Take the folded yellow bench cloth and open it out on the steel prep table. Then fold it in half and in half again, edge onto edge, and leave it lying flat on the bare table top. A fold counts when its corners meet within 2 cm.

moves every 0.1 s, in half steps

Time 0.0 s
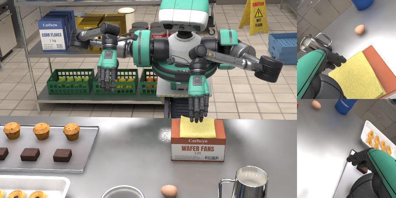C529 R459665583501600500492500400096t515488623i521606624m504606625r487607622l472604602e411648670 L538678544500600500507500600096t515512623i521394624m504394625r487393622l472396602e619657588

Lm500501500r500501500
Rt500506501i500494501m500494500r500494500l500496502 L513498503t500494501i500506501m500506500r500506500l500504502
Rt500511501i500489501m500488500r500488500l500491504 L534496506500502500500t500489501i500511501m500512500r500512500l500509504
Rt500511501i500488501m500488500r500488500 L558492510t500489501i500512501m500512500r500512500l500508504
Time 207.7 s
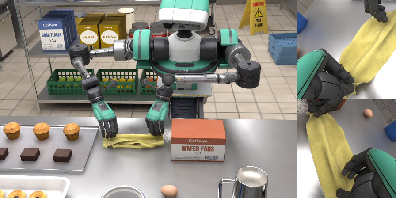C529 R453711562501600495561495421025t515528624i521568625m504568625r487568622l472570609e410664661 L500710558503600505550495586000t514462625i520448626m504450625r488453622l472451609e597661584

R500516518497462503500t500504500i500498500m500498500
R500518516497464503500t499497501i500500501m500499500
R501520514497468503500t500502500i500499500r500495500l500495500
R500524508498478500500t500497500r500500499l501500500
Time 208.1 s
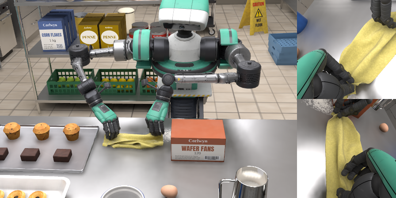C529 R453715565500600493579495438024t515528624i521567625m504567625r487566622l472568610e410665661 L500710558503600505550495586000t514462625i520448626m504450625r488453622l472451609e597661584

R500526502500490500500t500498500r500501500
R500526500i500501500
R499524502l500501500
R499520502t500498501i501502501 L497502497
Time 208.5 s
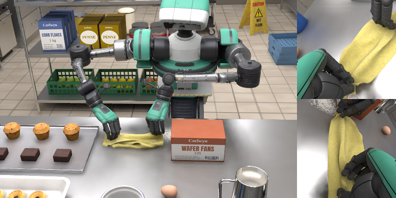C529 R454716565501600491580494440024t515528623i520567625m504567625r487568622l473570609e410665660 L501710558502600504550495586000t514462625i520448626m504450625r488453622l472451609e597661584

R498516500t501500500i501500500r500496500l500496500
R498514500t501505499i500498500m500499500r500495500l500495500
R499512502t501507499i500496500m500498500
hold
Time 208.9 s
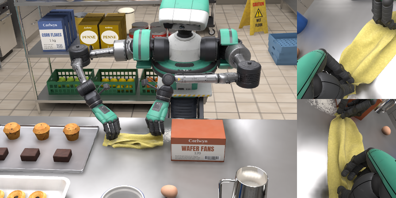C529 R454716565501600492580494440018t516533623i520565625m504565625r487563622l473565610e410665660 L500710558503600505550495586000t514462625i520448626m504450625r488453622l472451609e597661584

Ri500497500r500498500l500499500
Rt500501500m500499500r500498500l500498500
R496510501502500501500t499498500r500497500l500497500
Rt499497501
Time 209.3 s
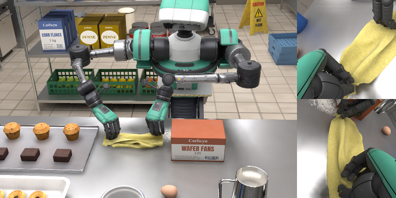C529 R454716565501600492580494441015t516534623i520563625m504564625r487561622l473563610e410665661 L500710558503600504550495586000t514462625i520448626m504450625r488453622l472451609e597661584

Ri501500500
R499510502t500497501
Ri500501501
hold
R500500500500500500500i500501501
R500496498502500501500t500497501i500502501m500501501r500502500l500502500
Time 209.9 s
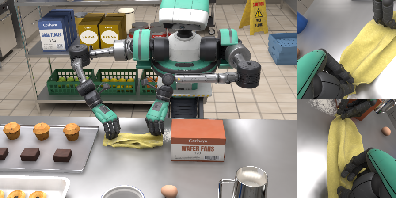C529 R454715565501600492580494441018t515531624i521563625m504564625r487560622l473562609e410665661 L500710558503600505550495586000t514462625i520448626m504450625r488453622l472451609e597661584

R500494498505500503500t500496501i500504501m500503501r500506500l500506500
R500486500503492503500t500495500i500504500m500504500r500509500l500508500
R501480504497484505500t500496500i500504500l500507500
R502484510495476503500m500502500
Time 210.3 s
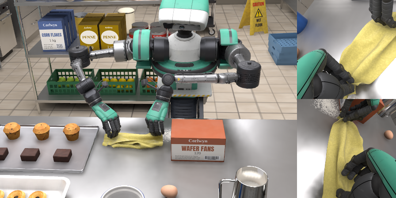C529 R454713565499600492585497447027t515526624i521568625m504568625r487568622l473570610e410666659 L500710558503600505550495586000t514462625i520448626m504450625r488453622l472451609e597661584

R504494517496472501500i500501500
R505500519500470500500
R502502518500472500500
R502500510500484500500
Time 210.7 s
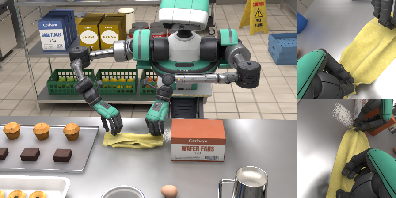C529 R454712569501600491594496466028t515525624i521568625m504568625r487569622l473571610e410666659 L500710558503600505550495586000t514462625i520448626m504450625r488453622l472451609e597661584

R501500504
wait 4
R500500500
hold
hold
R503504503500498500500
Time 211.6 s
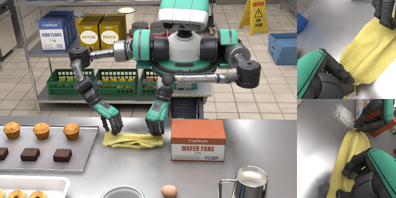C529 R454713569501600491594496466028t515525624i521568625m504568625r487569622l473571610e410666659 L500710558503600505550495586000t514462625i520448626m504450625r488453622l472451609e597661584

R508510508501498498500
R508516508
R505520505
R502522501
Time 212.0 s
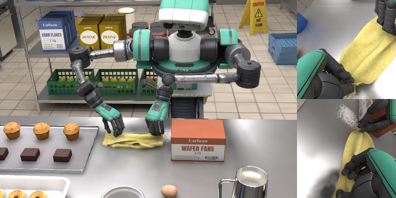C529 R456716570502600491594496467029t515525624i521568625m504568625r487569622l473571610e410667659 L500710558503600505550495586000t514462625i520448626m504450625r488453622l472451609e597661584

R500520500
R500518500502498500500
R500514500
R500512498
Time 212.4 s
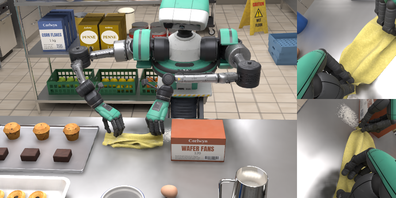C529 R456716570501600492595497468028t514525624i521568625m504568625r487569622l473571610e410667659 L500710558503600504550495586000t514462625i520448626m504450625r488453622l472451609e597661584

R500510498t501500501
R500510500t501500501i501500500
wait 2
R500512500502500500500t501503500i500497500m500497500r500497500l500497500
R500512500502500501500t501505500i499495500m500495500r500494500l500495500
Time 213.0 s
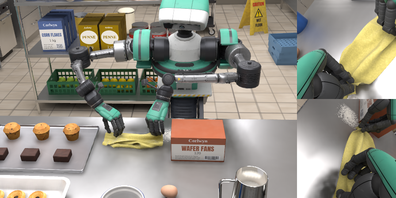C529 R456716570501600492595497468028t514526624i522568625m504568625r487568622l473570610e411667659 L500710558503600504550495586000t514462625i520448626m504450625r488453622l472451609e597661584

R500512500500500502500m500495500
Rt501505500i500495500m500495500r500494500l500494500
R500512498501500498500t501506500i500495500m500495500r500494500l500494500
R500512500501500496500i500495500m500495500r500494500l500494500
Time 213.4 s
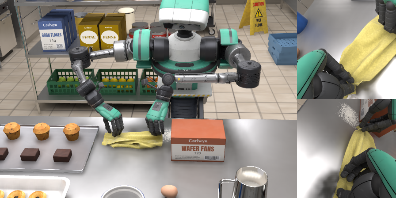C529 R456716570500600492595498467019t514528625i521562626m504562626r487561622l472563610e411667658 L500710558503600504550495586000t514462625i520448626m504450625r488453622l472451609e597661584

Rt501506500i500495500m500494500r500494500l500494500
R500514500499500496500t501507500i500494500m500494500r500494500l500494500
Rt501507500i500494500m500494500r500494500l500494500
R500514500501500494500t501508499i500494499m500494499r500494500l500494500
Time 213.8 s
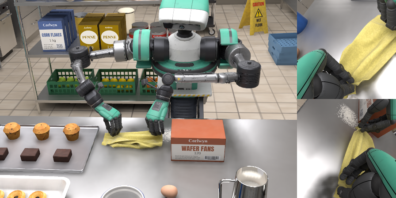C529 R456715570501600491594496467009t514532625i521556626m504555626r487554622l472556610e410667659 L500710558503600504550495586000t514462625i520448626m504450625r488453622l472451609e597661584

Rt501509499i500493499m500494499r500494500l500494500
R500512498t501509499i500494499m500494500r500495499l500495499
R502502500m500495500
R502486500t501507500i500496499
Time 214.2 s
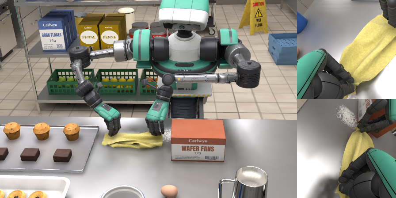C529 R456715570503600492594495467000t514538625i521551626m504549626r487547621l472549609e410667659 L500710558503600505550495586000t514462625i520448626m504450625r488453622l472451609e597661584

R500464498500500498500t501507500
R500448498t501508499
R500462500t501506498i499497499m501498499
Rt502511496i499494498m501497498
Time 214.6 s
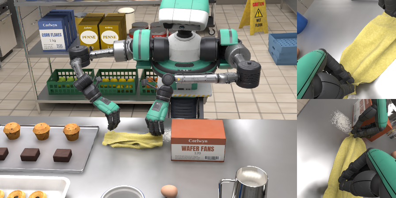C529 R456708570504600491594494467000t514541626i521550626m504548626r487547621l472549609e410665659 L500710558503600504550495586000t514462625i520448626m504450625r488453622l472451609e597661584

Rt502516495i499492497m501495498
Rt502516495i499491497
Rt501501499i500501500m500502500r500504500l500504500
Rt501501499
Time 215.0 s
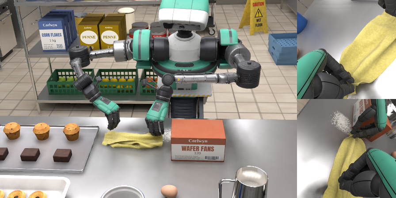C529 R456708570504600492594494467000t514542625i521550625m504548626r487548621l472550609e410665659 L500710558503600505550495586000t514462625i520448626m504450625r488453622l472451609e597661584

Ri500501500m500502499
Rt501504499i500501500
Ri500501500
Rt501505499
Ri500501500
hold
Rt501504499
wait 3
Ri501502500
Rt501503498
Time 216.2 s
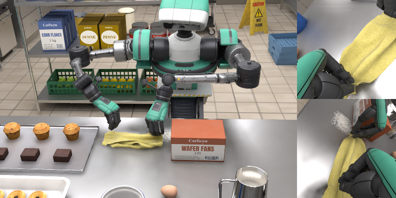C529 R456708570504600492594494467000t513540625i521549625m504550625r487551621l472553609e410666659 L500710558503600505550495586000t514462625i520448626m504450625r488453622l472451609e597661584

hold
Rt501503499
Rt501504499
Rt501505499i500502500m500499500
hold
Rt501504499
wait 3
Rt501503499
hold
hold
Rt501504499
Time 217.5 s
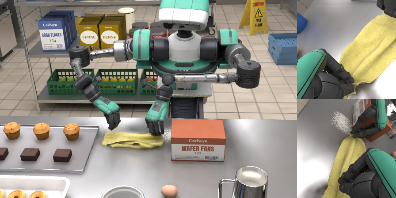C529 R456708570504600492594494467000t513540625i521548625m504550625r487551621l472553609e410666659 L500710558503600505550495586000t514462625i520448626m504450625r488453622l472451609e597661584

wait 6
Ri501503501
hold
hold
Ri500502500
hold
Ri500501500
hold
hold
hold
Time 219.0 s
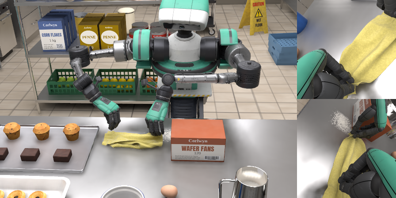C529 R456708570504600492594494467000t513540625i522549625m504550625r487551621l472553609e410666659 L500710558503600505550495586000t514462625i520448626m504450625r488453622l472451609e597661584

R499502502500506500500
R495508503501522498500
R491516504503534495500
R489520505503536495500
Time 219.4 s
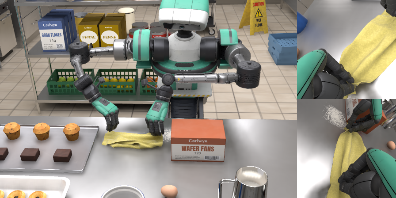C529 R455709571504600492589493454000t513540625i522549625m504550625r487551621l472553609e410662663 L500710558503600505550495586000t514462625i520448626m504450625r488453622l472451609e597661584

R489520505501536496500
R489522505501538496500
R493522504501536498500
R497524503502532500500
